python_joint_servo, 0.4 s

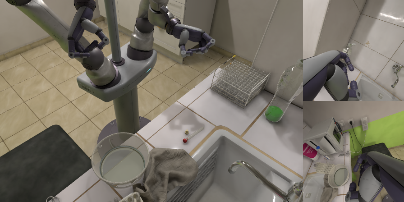R joints -17 -26 106 122 -88 -32, 281 -392 1192, 77 -6 -63, -39 -83 -40, 12, tips 17 27 114, 25 74 114, 6 36 99, -11 31 88. L joints -53 29 100 81 -47 -9, 505 -130 1130, 60 -66 -45, -77 -62 -12, 10, tips 17 -28 113, 25 -72 114, 5 -37 99, -11 -31 88. Camera 751 -774 1583, -40 58 -71, 82 57 0
right.servo_j([-0.302, -0.458, 1.850, 2.134, -1.528, -0.557])
right.gripper.move(0.012)
right.move_thumb(0.017, 0.027, 0.114)
right.move_index(0.025, 0.074, 0.114)
right.move_middle(0.006, 0.036, 0.099)
right.move_ring(-0.011, 0.031, 0.088)
left.servo_j([-0.920, 0.498, 1.737, 1.414, -0.825, -0.156])
left.gripper.move(0.010)
left.move_thumb(0.017, -0.028, 0.113)
left.move_index(0.025, -0.072, 0.114)
left.move_middle(0.005, -0.037, 0.099)
left.move_ring(-0.011, -0.031, 0.088)

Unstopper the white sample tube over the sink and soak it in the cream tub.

right.servo_j([-0.251, -0.452, 1.948, 2.082, -1.403, -0.518])
right.gripper.move(0.009)
right.move_thumb(0.017, 0.028, 0.113)
right.move_index(0.025, 0.073, 0.114)
right.move_middle(0.005, 0.037, 0.099)
left.servo_j([-0.807, 0.579, 1.793, 0.980, -0.579, 0.127])
left.gripper.move(0.007)
left.move_thumb(0.016, -0.030, 0.113)
left.move_middle(0.005, -0.037, 0.098)
left.move_ring(-0.011, -0.030, 0.088)
